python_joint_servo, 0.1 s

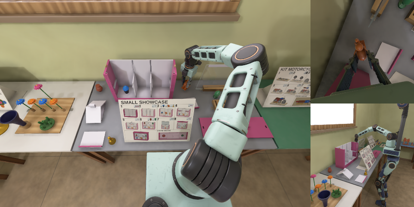R joints 36 74 51 74 114 -59 74, 646 -108 103, 6 -7 -100, -73 -68 0, 32. Torso joints 407. Base. Camera -9 134 811, 56 -1 -83, -1 -100 0
arm.servo_j([0.627, 1.287, 0.891, 1.286, 1.992, -1.022, 1.291])
arm.gripper.move(0.032)
torso.move(0.407)
base.move(0.000, 0.000, 0.000)

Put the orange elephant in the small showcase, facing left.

arm.servo_j([0.684, 1.258, 0.932, 1.389, 1.954, -1.014, 1.187])
arm.gripper.move(0.023)
torso.move(0.406)
